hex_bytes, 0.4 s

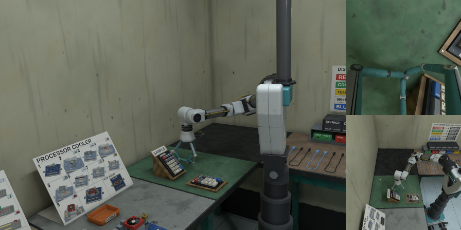R 47 704 1664, 0 100 0, -58 0 -82, 10, tips 0 -4 167, 13 6 168, -13 6 168. Base. Camera 724, -1 24 97, 100 6 0

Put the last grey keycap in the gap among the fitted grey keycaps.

B349D27CE7FB80383CFFF800800800800800800800800800800800800
